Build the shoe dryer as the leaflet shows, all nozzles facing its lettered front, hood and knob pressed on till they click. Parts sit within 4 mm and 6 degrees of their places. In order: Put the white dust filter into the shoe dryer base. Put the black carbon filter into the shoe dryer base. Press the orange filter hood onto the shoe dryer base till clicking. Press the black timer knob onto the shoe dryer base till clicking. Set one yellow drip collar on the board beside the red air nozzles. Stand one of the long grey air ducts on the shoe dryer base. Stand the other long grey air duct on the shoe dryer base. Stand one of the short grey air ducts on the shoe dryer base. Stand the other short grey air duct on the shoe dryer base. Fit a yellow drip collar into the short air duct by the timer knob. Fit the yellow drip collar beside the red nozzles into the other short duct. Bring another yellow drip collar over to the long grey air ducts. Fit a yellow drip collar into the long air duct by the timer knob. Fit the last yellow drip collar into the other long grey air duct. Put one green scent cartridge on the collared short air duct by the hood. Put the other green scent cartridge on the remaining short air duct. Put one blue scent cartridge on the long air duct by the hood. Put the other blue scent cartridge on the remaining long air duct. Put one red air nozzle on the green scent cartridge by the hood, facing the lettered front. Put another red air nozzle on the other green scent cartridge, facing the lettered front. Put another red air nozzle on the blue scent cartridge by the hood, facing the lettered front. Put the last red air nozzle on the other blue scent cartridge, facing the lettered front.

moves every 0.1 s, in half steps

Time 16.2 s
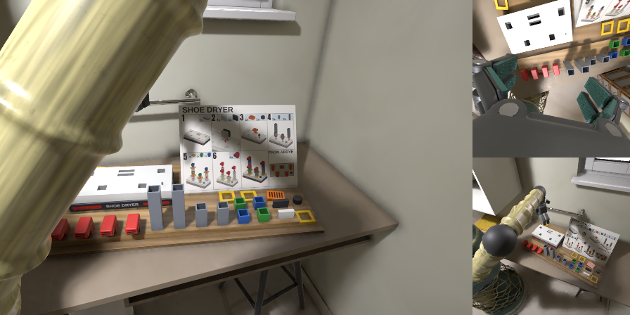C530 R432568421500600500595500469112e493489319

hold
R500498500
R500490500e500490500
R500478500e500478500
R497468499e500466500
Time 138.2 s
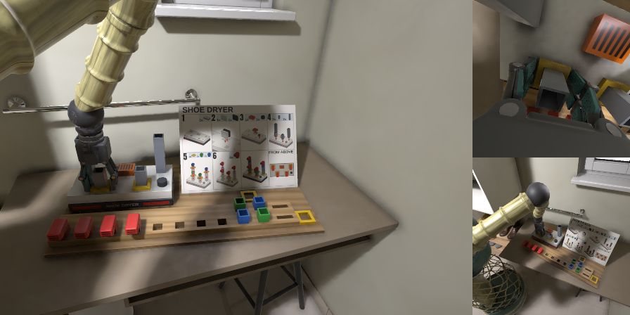C530 R403637432499600500598501519063e468487389

hold
R500482500
R500462500
R500434500e518460473
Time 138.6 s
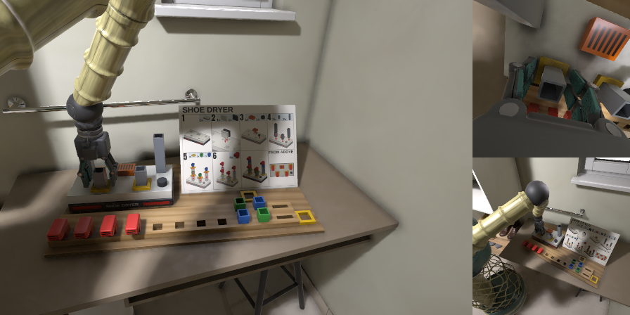C530 R404632432499600500598501519063e468484387

R500412500e526450463
R502398499e528442455
R508394497500504500497e527440450
R529400500503510498500e531438443
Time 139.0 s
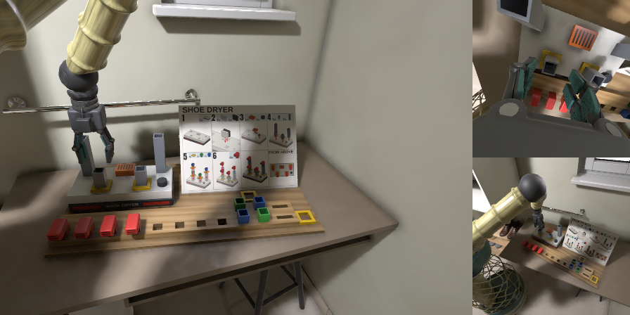C530 R405609431499600502599500517059e474471377

R555412499507516496500e532438437
R583444497508522494500e532446440
R603476496510528491500e526456446
R610502496512532489500e518468459
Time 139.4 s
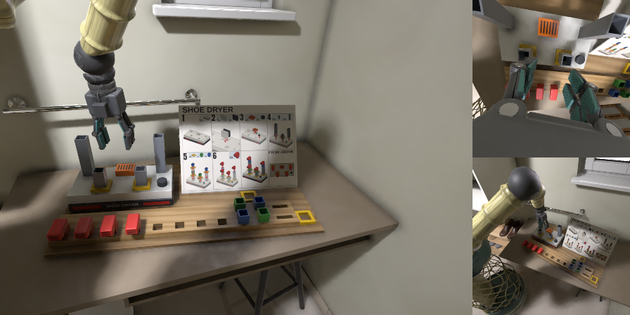C530 R421599431505600508600495502060e481459364

R610516496512532489500e510474469
R609524497512530489500e501478480
R609528497513532491500e497484485
R610526496515532490500e495486489
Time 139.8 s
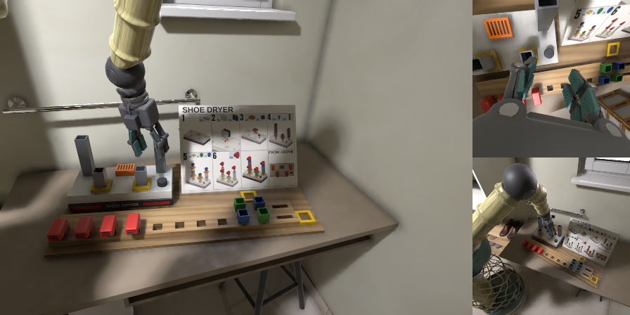C530 R448604430515598516596490474060e483455359

R610528496514532488500e495490496
R609528497512532489500e496496501
R610528496512532489500e498502504
R610526496512530489500e503506505
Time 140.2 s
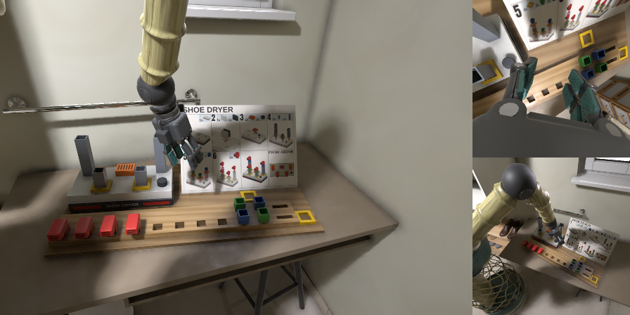C530 R473610429526595520586487451060e483454358

R608526495514530488500e511514505
R609528494514532488500e519522504
R610528496512532489500e527526504
R610528496512532489500e533530502
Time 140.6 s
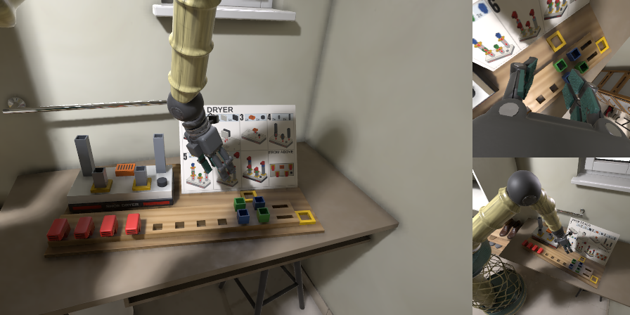C530 R494616428536591521573487433060e488459358

R610528496514532488500e537534501
R608528495515532490500
R609526497513530491500
R609528494512530489500
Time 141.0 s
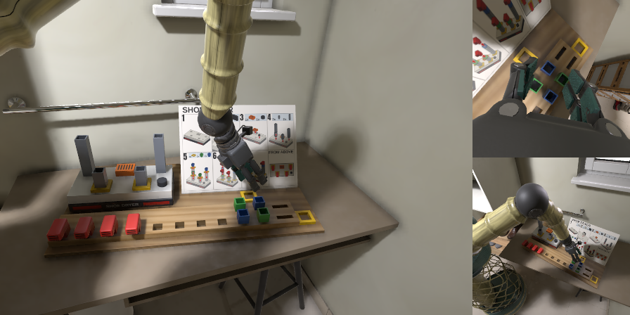C530 R521622427548586520552491415060e497467357

R609526494514532488500
R609528494514532488500
R608528495512530489500
R605532494512528489500e538556499
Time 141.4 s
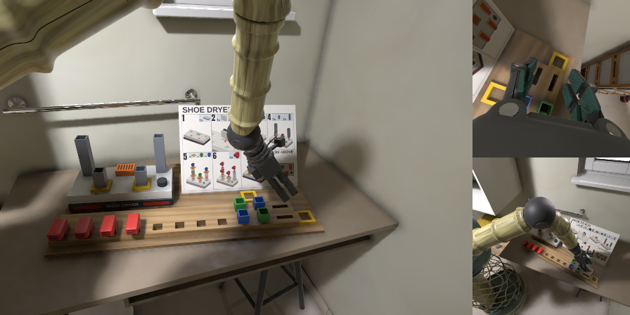C530 R542628426557581516532496405060e505476358

R599538496512526492500
R583546497508518494500
R561550497504510495500
R535546498502506496500
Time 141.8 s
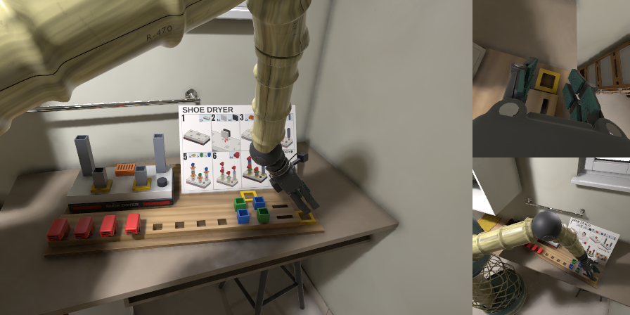C530 R561638425562577511518500402060e511489359

R514536500
R503522501
R498510501
hold
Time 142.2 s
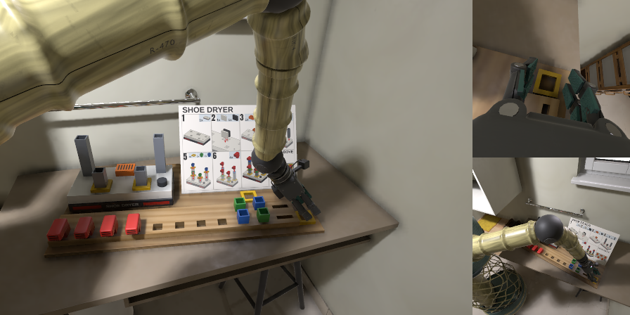C530 R563643425563577511517501401060e512494360

R497500499
hold
hold
R499512498
R499524498
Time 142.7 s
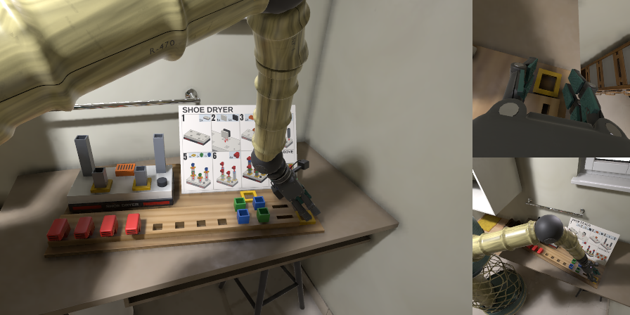C530 R563644425563577511517501401060e512495361

R499526498
R498520501502500499500
R497510499
hold
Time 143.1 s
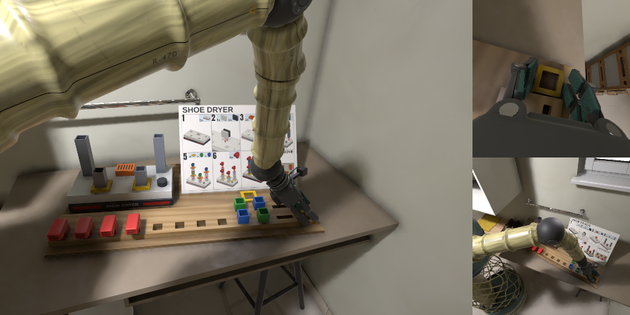C530 R563649425563576512517501401060e512499362

hold
R500500500500500500489
R500500500
hold
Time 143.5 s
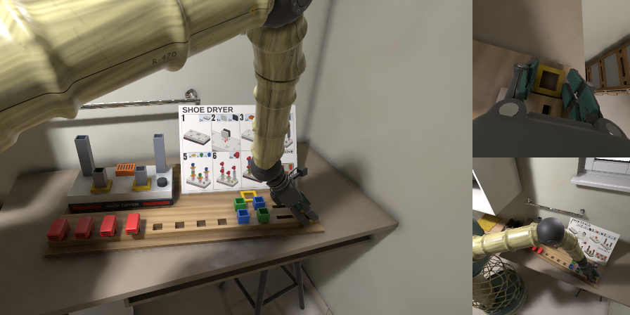C530 R563649425563576512517501401053e512499362

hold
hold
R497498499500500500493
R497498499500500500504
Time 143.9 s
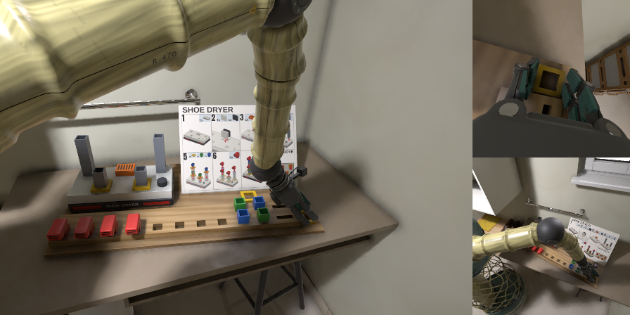C530 R563649425563576512517501401053e512499362

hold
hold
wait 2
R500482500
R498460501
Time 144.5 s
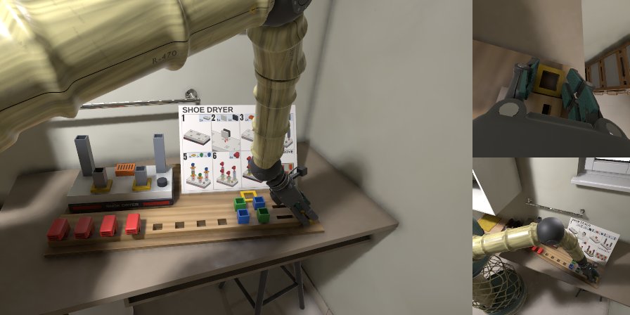C530 R563648425563576512517501401053e512498362

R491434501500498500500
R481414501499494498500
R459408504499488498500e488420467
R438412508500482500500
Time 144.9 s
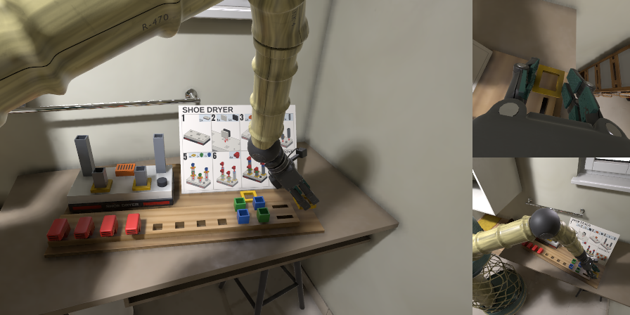C530 R558631425563576515522501402054e510483356

R420428513500476500500
R405446513498472501500
R395462516498470501500
R393472517500470500500
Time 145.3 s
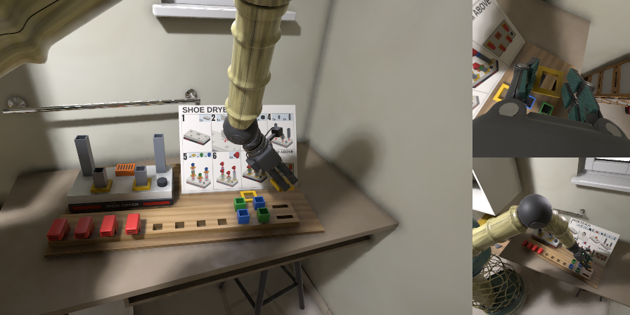C530 R538618428559576527542501409053e505470352

R392480515500472500500
R390482516500470500500
R389482517500470500500e475478505
R390482516500470500500e472478509
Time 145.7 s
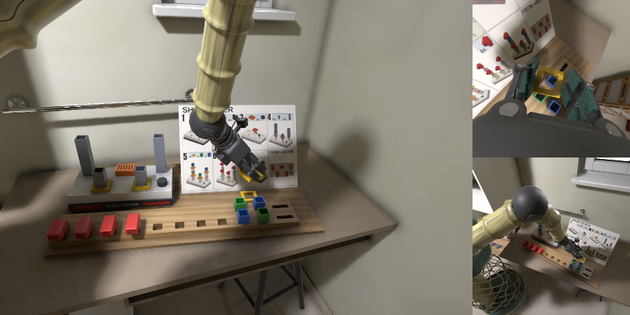C530 R514614431552576540561501420053e500465352

R389480517500470500500e474480508
R389480517501470502500e474480508
R392482515499470503500
R392482515498470501500
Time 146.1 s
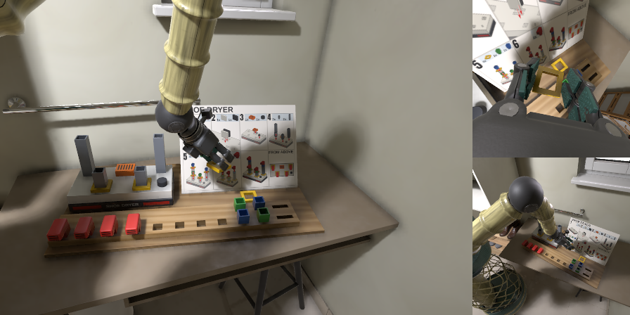C530 R493610434543576549575501434053e494460355

R389480514500470500500e468484514
R389480517500470500500e467484515
R387480516501470502500e464486515
R392480515501470502500e464486515
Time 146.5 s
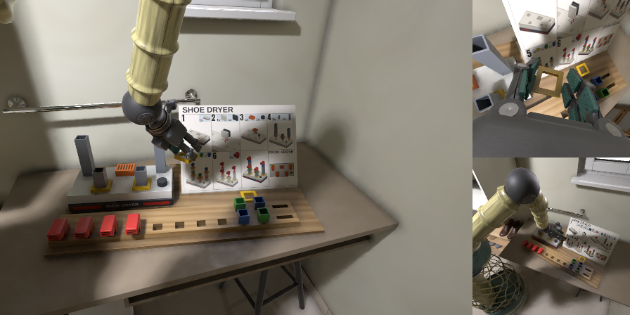C530 R465605438529576558589500455053e486457358

R392480515500470500500e462486516
R390482516500470500500e461488517
R387482516498470501500e458488516
R389480514498470501500e458488516
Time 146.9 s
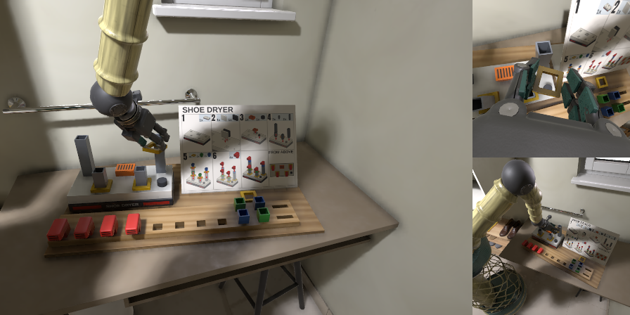C530 R441601441515576563597500476053e476453362

R391480513501470502500e458488516
R391482513501470502500e455490516
R389482514501470502500e452490515
R390480516500470500500
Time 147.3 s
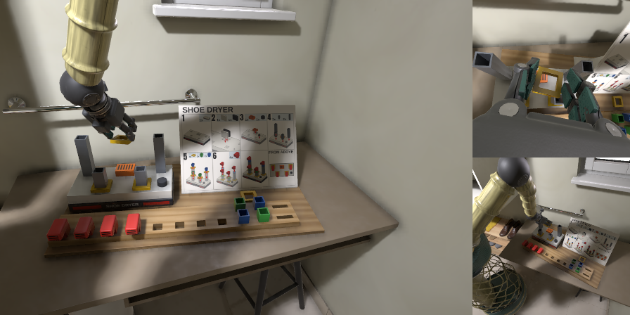C530 R420598444503576565600500496053e465451366

R390478516500472500500
R394480514501476502500e445492515
R406492510501482502500
R420502510500490500500
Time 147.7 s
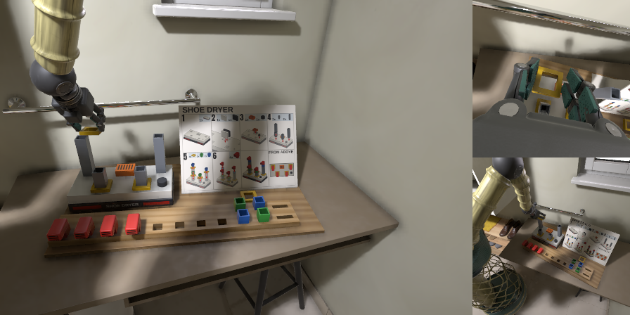C530 R394594447489576564599500516053e452449370

R448516509500496500500
R473524503e487522523
R491518501e500518514
R500510500e504510507
